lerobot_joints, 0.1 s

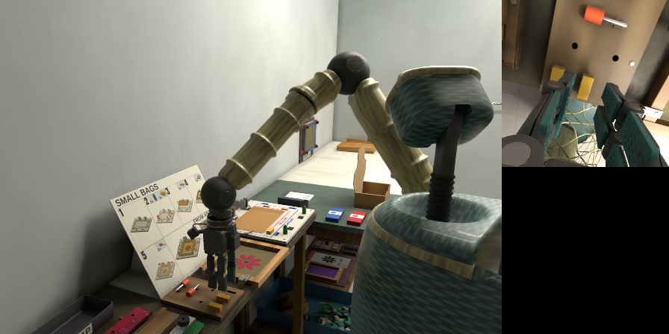R joints 146 -1 56 114 -35 -51 57, 494 188 61, -1 -1 -100, 30 -95 1, 34. Torso joints 461. Camera -181 784 595, 67 -70 -25, -72 -69 -1
{"j1.pos": 146.3, "j2.pos": -0.9, "j3.pos": 55.8, "j4.pos": 113.8, "j5.pos": -35.2, "j6.pos": -51.4, "j7.pos": 57.3, "grip.pos": 31, "t1.pos": 461.4}

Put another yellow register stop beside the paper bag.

{"j1.pos": 145.6, "j2.pos": -2.2, "j3.pos": 54.6, "j4.pos": 114.4, "j5.pos": -35.9, "j6.pos": -49.1, "j7.pos": 57.9, "grip.pos": 24, "t1.pos": 461.4}
